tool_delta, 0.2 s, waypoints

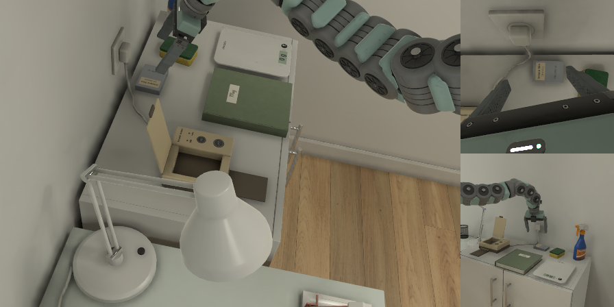R -52 764 966, -41 91 4, -7 -7 100, 110. Base. Camera 898, 11 75 65, 99 -15 0

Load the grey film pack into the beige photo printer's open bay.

R490518527496504516500 B500500500
